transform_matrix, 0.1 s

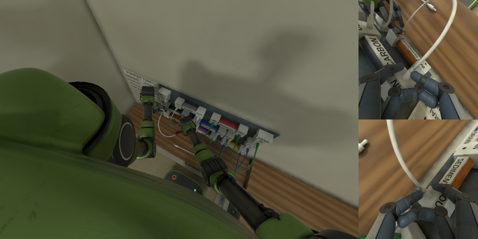R 480 219 887, 36 41 -84, 48 69 55, 0, tips 0 1 140, 12 36 147, -12 -21 98. L 479 415 1001, 30 -40 -87, -53 68 -50, 0, tips 0 -6 138, 12 -36 146, -12 20 98. Base. Camera 91 39 1794, 43 24 -87, 49 -87 0
right matrix: -0.798 0.480 0.364 0.480 0.600 0.686 0.411 0.219 -0.052 0.547 -0.836 0.887; gripper: 0.000; thumb: 0.000 0.001 0.140; index: 0.012 0.036 0.147; middle: -0.012 -0.021 0.098
left matrix: -0.792 -0.531 0.302 0.479 -0.611 0.683 -0.399 0.415 0.006 -0.501 -0.866 1.001; gripper: 0.000; thumb: 0.000 -0.006 0.138; index: 0.012 -0.036 0.146; middle: -0.012 0.020 0.098
base: 0.000 0.000 0.000

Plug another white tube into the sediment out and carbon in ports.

right matrix: -0.801 0.486 0.349 0.473 0.597 0.688 0.412 0.216 -0.040 0.539 -0.842 0.895; thumb: 0.000 0.000 0.141; middle: -0.012 -0.022 0.098
left matrix: -0.793 -0.527 0.305 0.474 -0.609 0.683 -0.403 0.414 0.005 -0.505 -0.863 1.012; thumb: 0.000 -0.017 0.128; index: 0.012 -0.036 0.147; middle: -0.012 0.022 0.098
base: 0.000 0.000 -0.001
